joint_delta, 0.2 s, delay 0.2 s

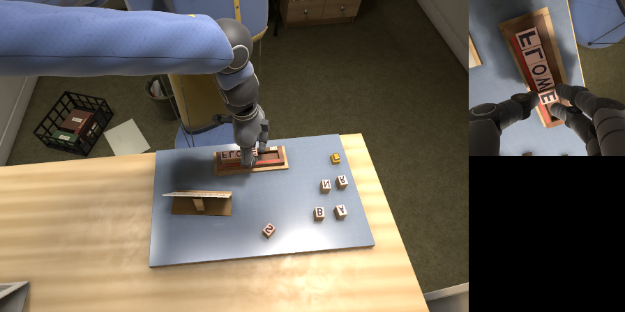R joints 116 38 -116 132 -61 7 47, 568 -109 884, 2 15 -99, -71 70 9, 17, tips 0 -21 177, 15 21 179, -15 16 177. Torso joints 592. Camera 944 -335 1572, -48 21 -85, 46 89 -4

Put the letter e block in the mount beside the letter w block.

R495503498501501494497485t500503499i500493498m500499500
